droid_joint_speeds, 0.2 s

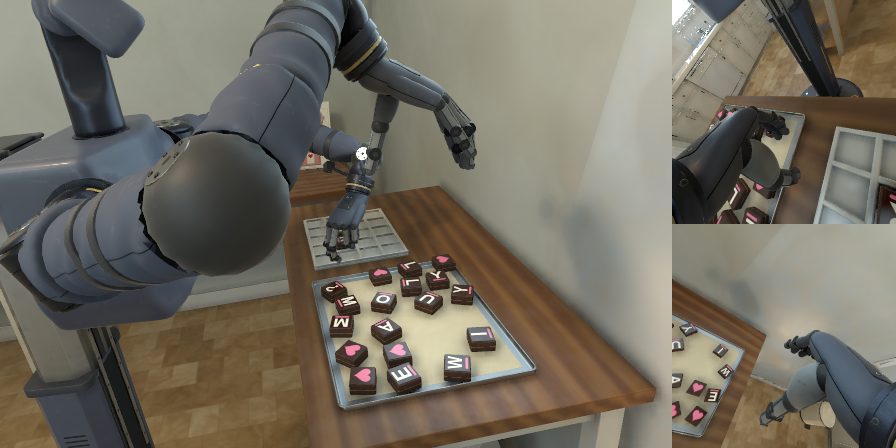R joints 116 42 -77 111 -96 98 -113, 489 -141 407, 0 0 -100, 100 0 0, 96, tips 15 -12 123, 21 106 124, 4 106 125, -13 107 122, -28 104 102. L joints 85 66 -102 101 122 -79 -102, 395 294 70, 0 1 -100, 63 78 1, 52, tips 15 -13 124, 24 -81 125, 7 -80 125, -10 -40 66, -21 -39 59. Torso joints 721. Camera 374 -742 601, 1 91 -41, 99 -5 -10

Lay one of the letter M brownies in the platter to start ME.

[0.00, 0.00, 0.00, -0.01, 0.00, 0.00, 0.00, 0.00, 0.000, 0.000, 0.000, 0.000, 0.000, 0.000, 0.000, 0.000, 0.000, 0.000, 0.000, 0.000, 0.000, 0.000, 0.000, -0.12, 0.02, 0.04, 0.71, -0.29, 1.29, 1.82, 0.45, 0.000, 0.000, 0.000, 0.000, 0.000, 0.000, 0.000, 0.000, 0.000, 0.000, 0.000, 0.000, 0.000, 0.000, 0.000, -0.001]
